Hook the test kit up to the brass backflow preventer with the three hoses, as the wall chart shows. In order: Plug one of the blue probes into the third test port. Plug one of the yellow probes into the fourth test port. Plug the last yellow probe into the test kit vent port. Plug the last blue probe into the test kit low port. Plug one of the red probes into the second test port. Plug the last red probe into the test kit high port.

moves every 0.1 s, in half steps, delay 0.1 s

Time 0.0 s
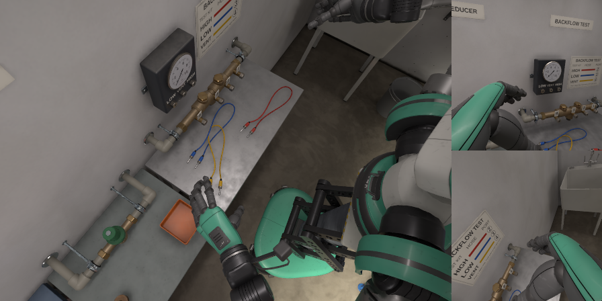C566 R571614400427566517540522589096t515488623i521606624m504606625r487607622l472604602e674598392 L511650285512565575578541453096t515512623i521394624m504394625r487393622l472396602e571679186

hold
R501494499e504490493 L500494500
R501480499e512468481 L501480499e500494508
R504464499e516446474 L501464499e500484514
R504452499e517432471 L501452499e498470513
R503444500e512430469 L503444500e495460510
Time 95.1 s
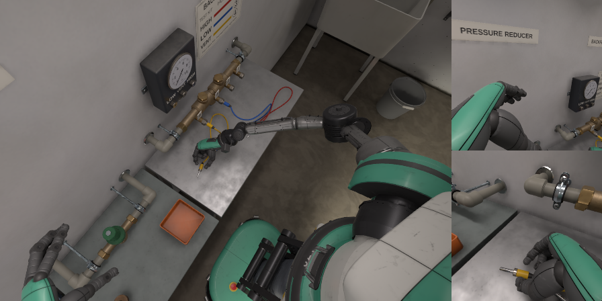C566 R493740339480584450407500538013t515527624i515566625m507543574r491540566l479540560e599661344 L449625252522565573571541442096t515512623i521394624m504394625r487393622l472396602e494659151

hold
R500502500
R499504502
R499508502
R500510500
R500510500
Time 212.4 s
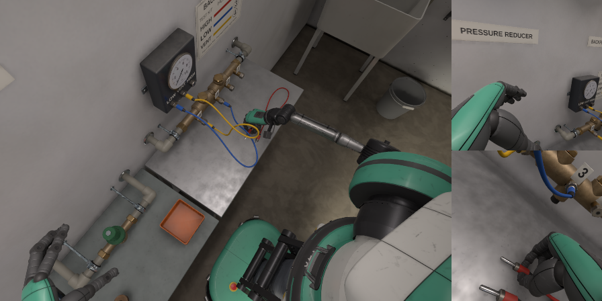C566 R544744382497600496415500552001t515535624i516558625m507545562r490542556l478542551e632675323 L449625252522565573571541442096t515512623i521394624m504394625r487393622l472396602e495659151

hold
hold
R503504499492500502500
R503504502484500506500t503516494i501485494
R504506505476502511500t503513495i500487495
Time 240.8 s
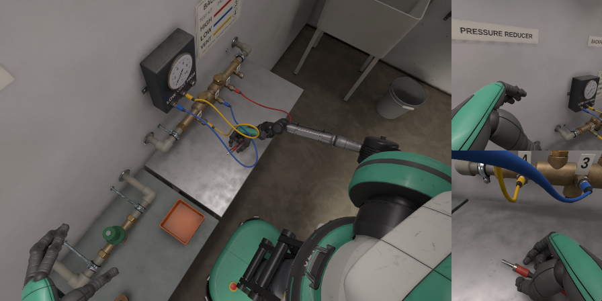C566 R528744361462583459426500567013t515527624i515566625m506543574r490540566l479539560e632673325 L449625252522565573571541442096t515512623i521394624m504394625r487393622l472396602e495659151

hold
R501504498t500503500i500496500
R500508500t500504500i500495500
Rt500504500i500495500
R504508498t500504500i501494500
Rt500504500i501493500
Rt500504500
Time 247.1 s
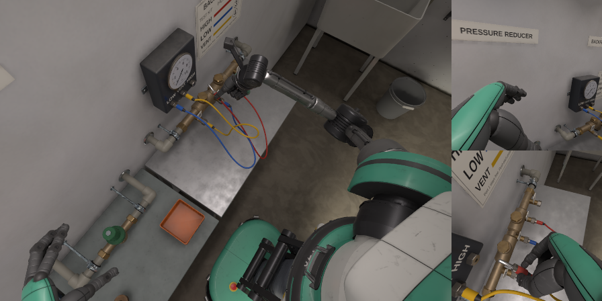C566 R506675378436576489546550573002t516533624i516557626m507544566r490542559l479540553e601661344 L449625252522565573571541442096t515512623i521394624m504394625r487393622l472396602e495659151

R476502501499504502500
R486502500
R493500500
R499500502500502500500
hold
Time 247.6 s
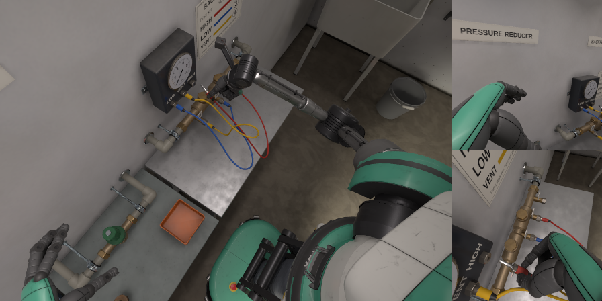C566 R502676378435575490547551572002t516533624i516557626m507544566r490542559l479540554e597662344 L449625252522565573571541442096t515512623i521394624m504394625r487393622l472396602e495659151

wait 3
R498500499
R496504500
R490508501e496496502
R487510501
R486510503
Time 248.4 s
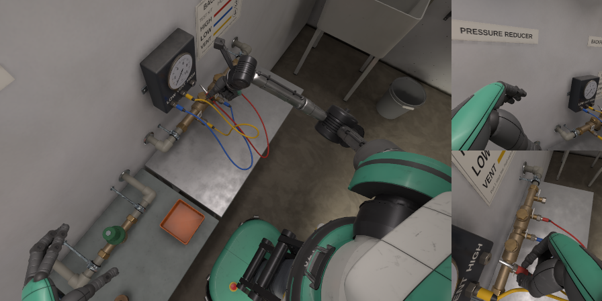C566 R500677378435575490548551572002t516533624i516557626m507544566r490542559l479540554e596661344 L449625252522565573571541442096t515512623i521394624m504394625r487393622l472396602e495659151

R486510500
R488508500
R493506500
hold
hold
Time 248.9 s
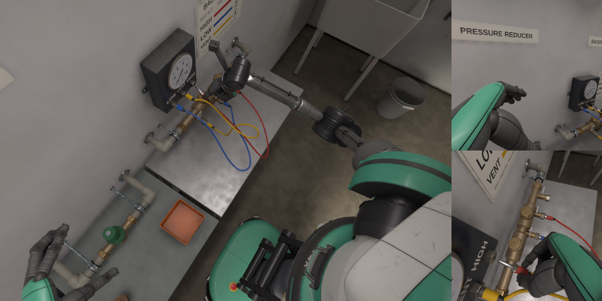C566 R498680378435575490548551572002t516533624i516557626m507544566r490542559l479540554e594662343 L449625252522565573571541442096t515512623i521394624m504394625r487393622l472396602e495659151

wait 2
R499498502
R498496503
R497494505
R496494507
R494494506
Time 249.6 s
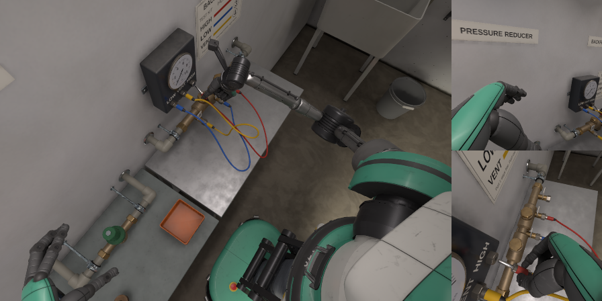C566 R497679379435575490548551572002t516533624i516557626m507544566r490542559l479540554e593661344 L449625252522565573571541442096t515512623i521394624m504394625r487393622l472396602e495659151

R494494506
R498492503
R502490501
R503488502
R503488502
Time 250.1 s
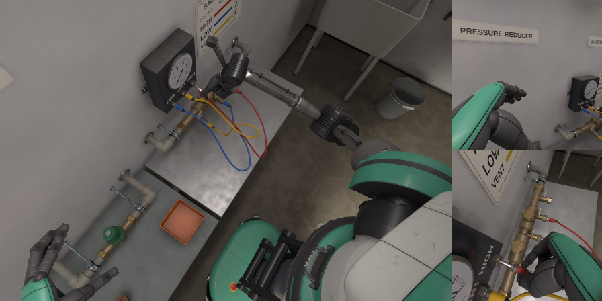C566 R497677380435575490548551572002t516533624i516557626m507544566r490542559l479540554e592660344 L449625252522565573571541442096t515512623i521394624m504394625r487393622l472396602e495659151

R503488502
R503488502t501506499m500500501
R501488503
R500488504
R500490504t499503499i501495499
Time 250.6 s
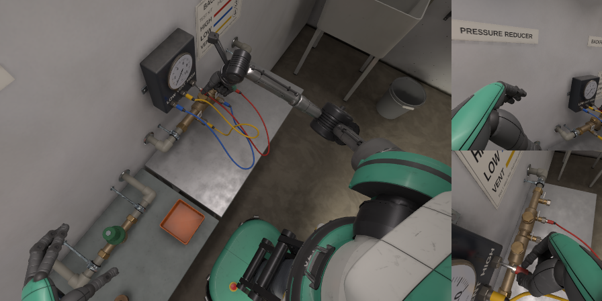C566 R497674381435575490548551572000t517538624i516554625m507544567r490542559l479540554e591659345 L449625252522565573571541442096t515512623i521394624m504394625r487393622l472396602e495659151

R497492505t499502499i501495499m500500499
Rt499499501i500501501m500500507r500498507l500499506
Rt499501501i500499501
hold
Rt499504500
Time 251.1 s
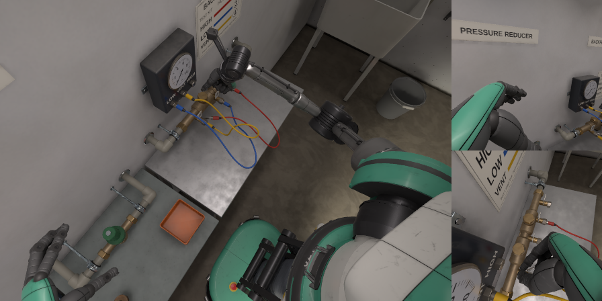C566 R497673382435575490548551572000t516538624i517553626m507544573r490540565l479539559e591659345 L449625252522565573571541442096t515512623i521394624m504394625r487393622l472396602e495659151

Rt500504500
Rt500503499i500496499
Rt500507498i501491497m500500498r500501498l500500499
Rt500504498i501494498m500500497r500500497l501500497
Rm500500497r500500497
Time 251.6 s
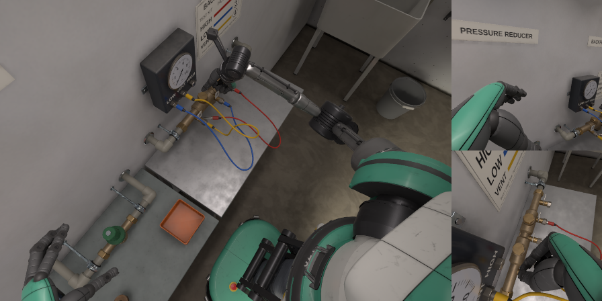C566 R497673382435575490548551572000t515540624i517550625m507544573r490540565l478539559e591659345 L449625252522565573571541442096t515512623i521394624m504394625r487393622l472396602e495659151

Rt500505499i500497499m500500497r500500497
Rt500504499i500499500m500500499r500501499
hold
Rt501506498i501497499m500499501r500500501
Rm500499500r500500499
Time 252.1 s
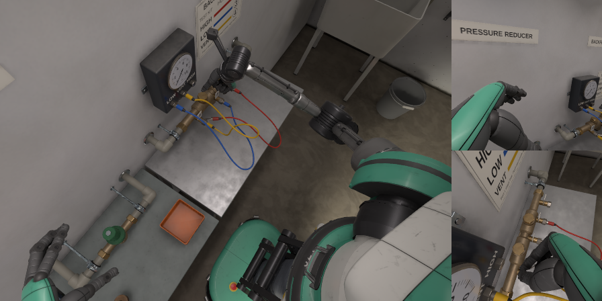C566 R497673382435575490548551572000t515539624i517551626m507544570r490541562l479539557e591659345 L449625252522565573571541442096t515512623i521394624m504394625r487393622l472396602e495659151

Rm500500499l500501499
Rm500500498
Rr500501499
Rm500500499l500500499
hold
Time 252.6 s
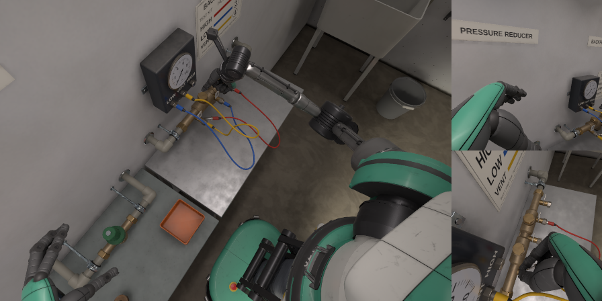C566 R497673382435575490548551572000t515540624i517551626m507543569r490541561l479540556e591659345 L449625252522565573571541442096t515512623i521394624m504394625r487393622l472396602e495659151

hold
Rt500504499
Ri500496499
hold
hold
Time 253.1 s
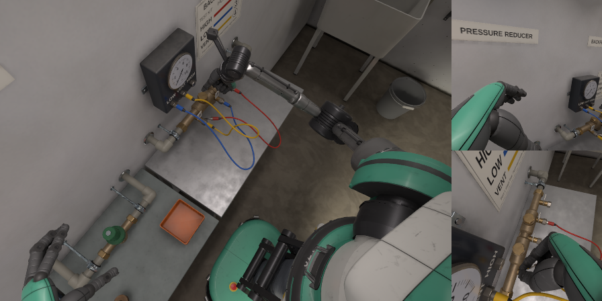C566 R497673382435575490548551572000t515540624i517552626m507544569r490541561l479540555e591659345 L449625252522565573571541442096t515512623i521394624m504394625r487393622l472396602e495659151

Rt500504498
R504500500t501502498i501499499
R513502499t500495500i500507501m500500502r500500502l500500502
R524508499501496498500t500487500i499516501m500500505l500499504
R536516499502488497500t500486500i498519501m500500505r499500503
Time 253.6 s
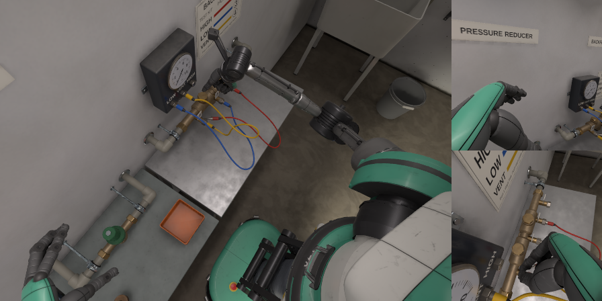C566 R498673382435575490548551572000t515537624i517551626m507544570r490541562l478540556e593659345 L449625252522565573571541442096t515512623i521394624m504394625r487393622l472396602e495659151

R541526503503480495500t500490500i498514499
R542538505505474496500r500500502l501500501
R536546507506470494500
R532552506507468493500r500499501
R525556506507466493500t500501500r500499501
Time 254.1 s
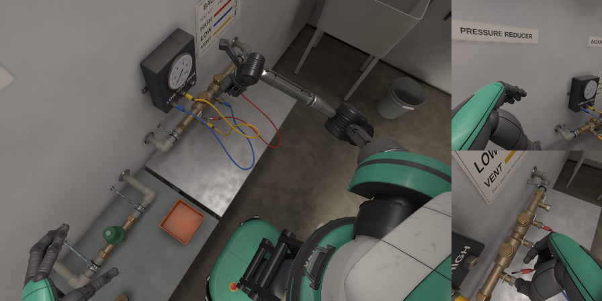C566 R508683382442579480533546583016t515525624i515569626m507544574r490541565l479539559e607660345 L449625252522565573571541442096t515512623i521394624m504394625r487393622l472396602e495659151

R517558506505466492500
R513560506505468492500
R508562503507468493500
R503560499506470494500
R498556496506474494500
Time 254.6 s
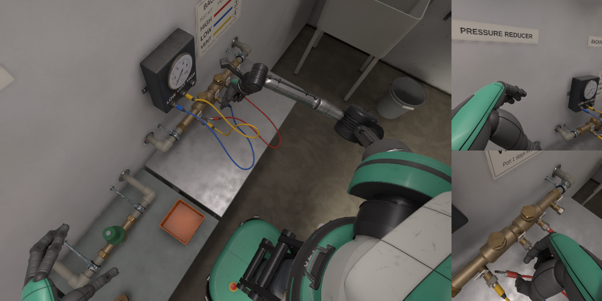C566 R513699383456584469509539592015t515526624i515569626m507544574r490540566l479539559e612661344 L449625252522565573571541442096t515512623i521394624m504394625r487393622l472396602e495659151

R494546494505480496500
R494532494504486498500
R496518495
hold
hold
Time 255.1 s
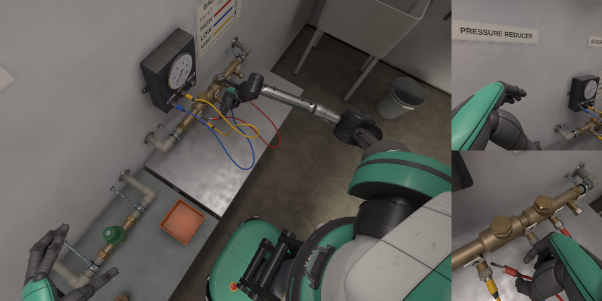C566 R512708382462586466498536593015t515526624i515569626m507544574r490540566l479539559e611663343 L449625252522565573571541442096t515512623i521394624m504394625r487393622l472396602e495659151

hold
R498504499
R495510497499502502500
R490516494500502504500
R487518494501502506500
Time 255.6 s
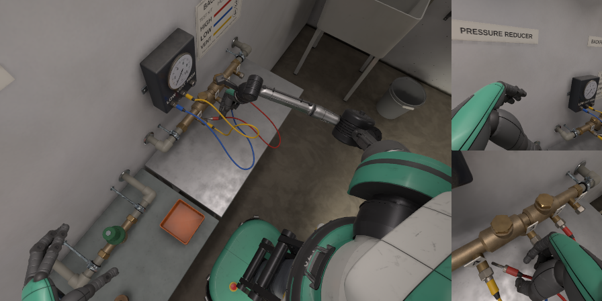C566 R511710381461586466498536593015t515526624i515569626m507544574r490540566l479539559e610664342 L449625252522565573571541442096t515512623i521394624m504394625r487393622l472396602e495659151

R488520492500502504500
R488520492e495504497
R490518494
R492514495
R494512494
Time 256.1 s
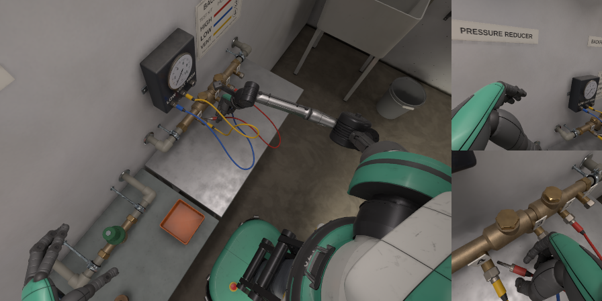C566 R508715380459585467498536593015t515526624i515569626m507544574r490540566l479539559e608666341 L449625252522565573571541442096t515512623i521394624m504394625r487393622l472396602e495659151

R496508495
R499504497
R500502500
hold
hold
R500498500t500502500i500498500
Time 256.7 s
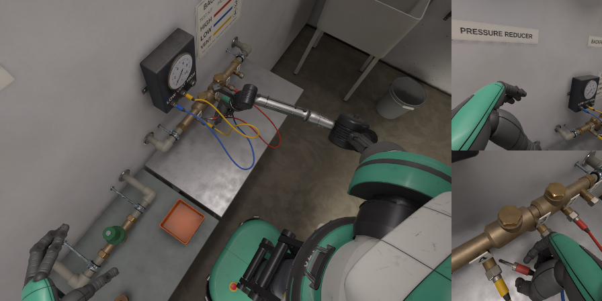C566 R507717379459585467498536593015t515526624i515568626m507544574r490540566l479539559e608666340 L449625252522565573571541442096t515512623i521394624m504394625r487393622l472396602e495659151

Rt500504500i500496500
Ri500496500
Rt500504500i500495500
Rt500503500i500495500
Rt500503500i500495500
Rt500503500i501495500
